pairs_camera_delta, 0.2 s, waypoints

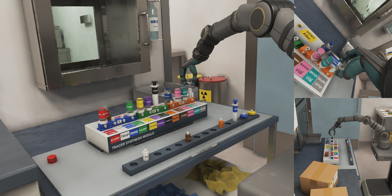R 176 -62 1067, 7 97 25, -61 -15 78, 27, tips 13 19 104, 20 58 105, 6 59 105. Base. Camera 1145, -7 -97 -25

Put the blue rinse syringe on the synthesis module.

position x=+3 y=-33 z=-13 rotation rx=+0.1 ry=+0.0 rz=+0.0 grip=+1 thumb thumb_x=+0 thumb_y=-1 thumb_z=+0 index index_x=+0 index_y=+3 index_z=+0 middle middle_x=+0 middle_y=+2 middle_z=+0 | base forward=+0 left=+0 turn_left=+0.0
